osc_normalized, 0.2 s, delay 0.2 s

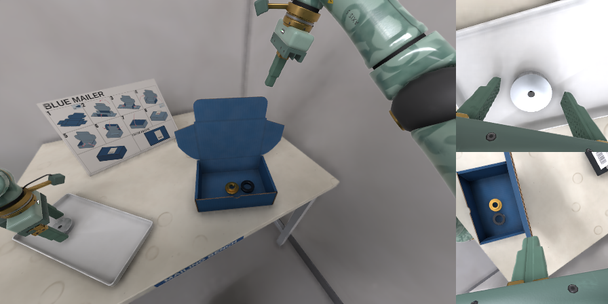R 616 -117 361, 14 25 -96, 98 7 16, 0. L 368 506 27, 2 -4 -100, -70 -71 1, 84. Base. Head 0 42. Camera 177 0 495, 74 0 -67, 0 -100 0

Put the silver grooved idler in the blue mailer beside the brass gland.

[0.000, 0.000, 0.000, 0.000, 0.000, 0.000, 1.00, 0.001, 0.000, 0.002, 0.000, 0.000, 0.000, 0.20, 0.000, 0.000, 0.000, 0.000, 0.000]
